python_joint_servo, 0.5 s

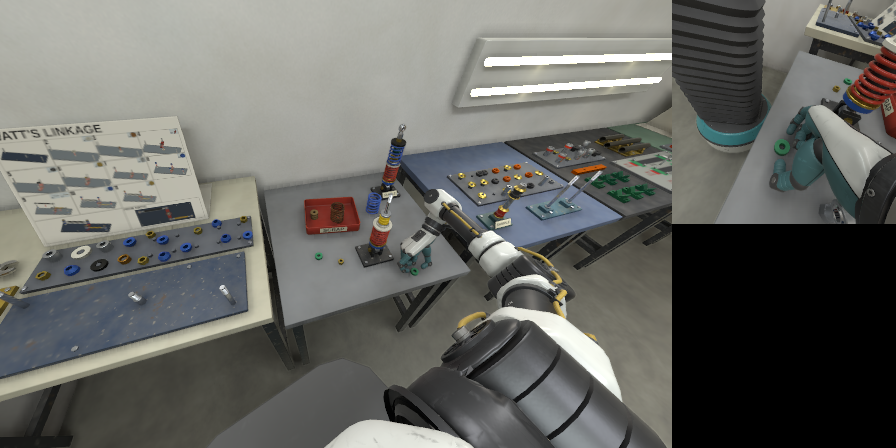R joints 8 60 73 100 -104 -77, 276 -493 6, -41 12 -91, 28 96 0, 27, tips 16 18 107, 16 76 107, 6 43 74, -10 41 66, -22 39 60. Torso joints 278. Base. Head -32 43. Camera 104 -50 636, 56 -39 -74, -53 -85 4
arm.servo_j([0.132, 1.054, 1.276, 1.739, -1.816, -1.343])
arm.gripper.move(0.027)
arm.move_thumb(0.016, 0.018, 0.107)
arm.move_index(0.016, 0.076, 0.107)
arm.move_middle(0.006, 0.043, 0.074)
arm.move_ring(-0.010, 0.041, 0.066)
arm.move_little(-0.022, 0.039, 0.060)
torso.move(0.278)
base.move(0.000, 0.000, 0.000)
head.move(-0.560, 0.749)

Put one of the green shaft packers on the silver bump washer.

arm.servo_j([0.130, 1.035, 1.263, 1.717, -1.815, -1.362])
arm.gripper.move(0.020)
arm.move_thumb(0.017, 0.023, 0.106)
arm.move_index(0.016, 0.071, 0.107)
arm.move_ring(-0.010, 0.041, 0.065)
arm.move_little(-0.021, 0.039, 0.059)
head.move(-0.558, 0.749)
